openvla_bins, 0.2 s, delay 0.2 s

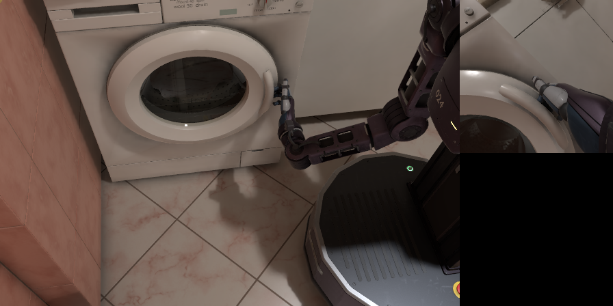R 97 -159 1250, -79 -52 33, 62 -66 43, 0, tips 54 80 67, 20 68 88, 4 70 93, -11 68 89, -26 57 77. Camera 1417, 2 -55 -83

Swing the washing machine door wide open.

128 128 128 128 128 128 0 128 128 128 128 128 128 128 128 128 128 128 128 128 128 128
